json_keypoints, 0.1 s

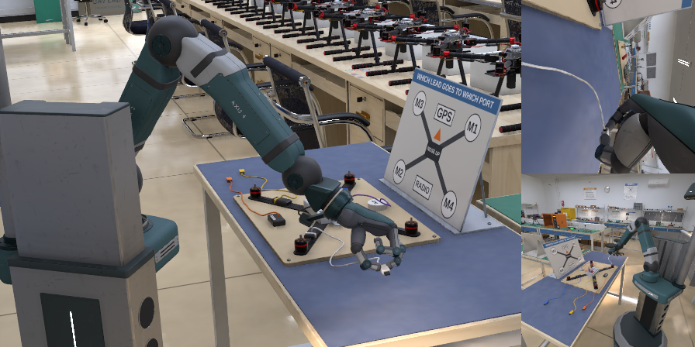R -1 -588 50, -50 -38 -78, 56 -83 4, 3, tips 18 33 107, 18 57 109, 7 45 63. Base. Camera -1417 -894 705, 89 34 -30, 34 -94 -6
{"arm": {"points": [59.1, -542.7, 144.0, -7.3, -578.2, 49.8, 5.8, -597.3, 50.7], "thumb": [18.1, 32.6, 107.0], "index": [18.2, 56.9, 109.0], "middle": [6.8, 44.8, 62.6]}, "base": [0.0, 0.0, 0.000]}

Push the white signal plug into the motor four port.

{"arm": {"points": [49.3, -559.0, 169.3, -2.4, -576.6, 62.0, 6.1, -594.7, 62.7], "thumb": [18.1, 41.6, 102.0], "index": [21.2, 43.9, 101.0], "middle": [6.8, 44.9, 62.5]}}
